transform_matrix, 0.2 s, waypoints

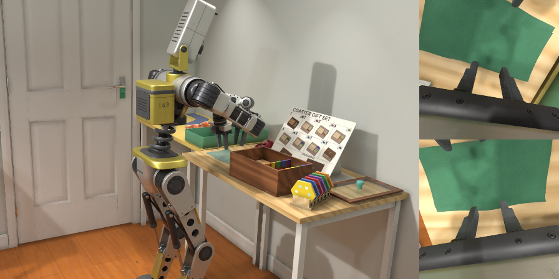R 350 93 72, 19 2 -98, 11 -99 1, 40. L 461 117 71, -21 -2 -98, -11 99 1, 40. Base. Camera -922 -1793 686, 52 82 -25, 85 -53 4
right matrix: 0.975 0.113 0.190 0.350 0.112 -0.994 0.015 0.093 0.191 0.006 -0.982 0.072; gripper: 0.040
left matrix: -0.972 -0.111 -0.209 0.461 -0.110 0.994 -0.016 0.117 0.209 0.007 -0.978 0.071; gripper: 0.040
base: 0.000 0.000 0.000

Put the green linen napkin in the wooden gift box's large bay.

right matrix: 0.980 -0.022 0.199 0.344 -0.021 -1.000 -0.006 0.104 0.199 0.002 -0.980 0.067
left matrix: -0.977 0.012 -0.212 0.455 0.011 1.000 0.007 0.105 0.212 0.005 -0.977 0.066
